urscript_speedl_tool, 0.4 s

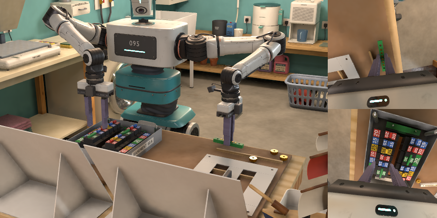R -254 637 1599, 0 100 -1, 92 0 -39, 53. L 243 710 1598, 0 100 0, 54 0 84, 15. Base. Camera 749, 0 34 94, 100 1 0

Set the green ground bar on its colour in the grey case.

speedl(in_tool([0.055, -0.112, -0.006, -0.01, 0.01, -1.70]), a=5) # right
rq_move(149) # right
speedl(in_tool([0.189, -0.135, -0.168, 0.01, 0.00, -0.04]), a=5) # left
rq_move(255) # left
set_base([0.000, 0.000, 0.000])
